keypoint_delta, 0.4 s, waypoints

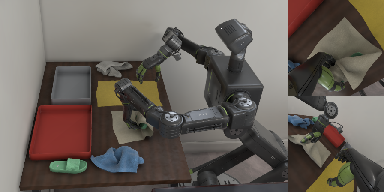R 78 970 1575, -9 100 -3, -93 -10 -36, 69, tips 15 5 124, 21 89 126, 4 89 125, -13 89 121, -27 92 108. L 50 1081 1388, 79 61 9, 60 -80 6, 61, tips 16 -3 124, 21 -79 125, 4 -78 126, -13 -71 122, -27 -74 109. Base. Camera 1935, 3 56 83, 100 -6 0

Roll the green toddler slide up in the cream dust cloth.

R499500473499501500492496495t500501500i500499500m501500500r500499500l500500500 L494516498503471503541459506t500486500i500505500m500507498r500500500l500500500 B500500500
